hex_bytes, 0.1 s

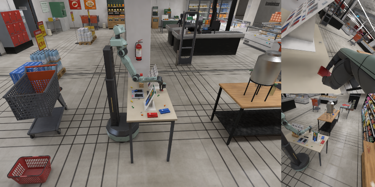R 314 1202 2082, 0 100 0, 61 -1 79, 14, tips 19 33 148, 21 77 150, 9 54 76, -13 52 68. Base. Camera 2133, 0 52 85, 100 0 0

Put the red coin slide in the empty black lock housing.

8167A78057FE8018E2FFF800800800800800800800800800800800800800800800
